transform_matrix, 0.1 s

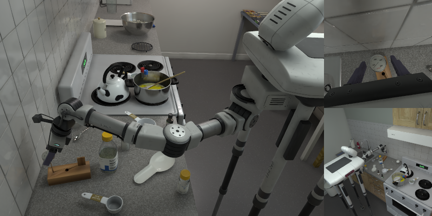R 997 106 1049, 46 7 -88, 15 -99 0, 70. Base. Camera 685 814 1781, -11 -80 -58, -99 8 7
matrix: 0.876 0.146 0.461 0.997 0.127 -0.989 0.071 0.106 0.466 -0.004 -0.885 1.049; gripper: 0.070
base: 0.000 0.000 0.000

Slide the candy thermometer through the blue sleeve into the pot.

matrix: 0.875 0.146 0.462 0.997 0.128 -0.989 0.072 0.106 0.467 -0.004 -0.884 1.043
